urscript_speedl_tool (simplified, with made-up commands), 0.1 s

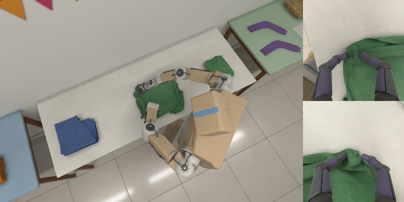R -168 1480 595, -67 74 -6, -14 -4 99, 40, tips 0 -29 146, 0 28 146. L -57 1479 364, -17 99 3, -42 -10 90, 34, tips 0 27 145, 0 -24 146. Base. Camera 1512, -2 94 33, 100 2 0

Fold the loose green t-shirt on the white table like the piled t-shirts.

right: speedl(in_tool([0.000, 0.000, 0.000, 0.00, 0.00, 0.00]), a=5)
right: rq_move(175)
right: set_thumb([0.000, 0.000, 0.000])
right: set_index([0.000, 0.000, 0.000])
left: speedl(in_tool([0.000, 0.000, 0.000, 0.00, 0.00, 0.00]), a=5)
left: rq_move(174)
left: set_thumb([0.000, 0.000, 0.000])
left: set_index([0.000, 0.000, 0.000])
set_base([0.000, 0.000, 0.00])
